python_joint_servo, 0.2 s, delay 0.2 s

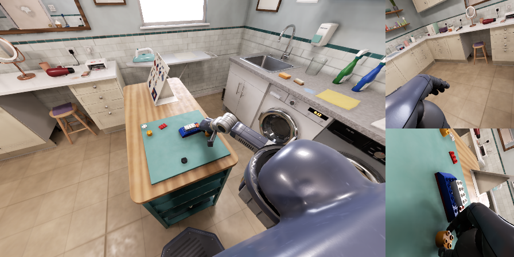R joints 89 57 -92 104 41 -55 -13, 482 -400 34, 17 -38 -91, 93 38 1, 17, tips 15 24 125, 15 67 126, 7 44 74, -10 40 66, -22 39 59. L joints -37 -58 133 139 96 -89 27, 233 389 246, 35 -17 -92, -79 -58 -19, 96, tips 15 12 123, 21 -106 124, 4 -106 125, -13 -107 122, -28 -104 102. Torso joints 588. Base. Head -33 45. Camera 99 -45 591, 59 -39 -71, -55 -84 0
right.servo_j([1.562, 0.988, -1.601, 1.817, 0.710, -0.963, -0.226])
right.gripper.move(0.017)
right.move_thumb(0.015, 0.024, 0.125)
right.move_index(0.015, 0.067, 0.126)
right.move_middle(0.007, 0.044, 0.074)
right.move_ring(-0.010, 0.040, 0.066)
right.move_little(-0.022, 0.039, 0.059)
left.servo_j([-0.640, -1.009, 2.318, 2.423, 1.679, -1.562, 0.469])
left.gripper.move(0.096)
left.move_thumb(0.015, 0.012, 0.123)
left.move_index(0.021, -0.106, 0.124)
left.move_middle(0.004, -0.106, 0.125)
left.move_ring(-0.013, -0.107, 0.122)
left.move_little(-0.028, -0.104, 0.102)
torso.move(0.588)
base.move(0.000, 0.000, 0.000)
head.move(-0.580, 0.791)

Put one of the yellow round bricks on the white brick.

right.servo_j([1.541, 1.054, -1.557, 1.848, 0.768, -1.010, -0.199])
right.gripper.move(0.000)
right.move_thumb(0.017, 0.052, 0.115)
right.move_index(0.019, 0.040, 0.115)
right.move_middle(0.007, 0.044, 0.069)
right.move_ring(-0.010, 0.040, 0.061)
right.move_little(-0.020, 0.039, 0.056)
left.servo_j([-0.642, -1.013, 2.322, 2.422, 1.682, -1.562, 0.472])
torso.move(0.587)
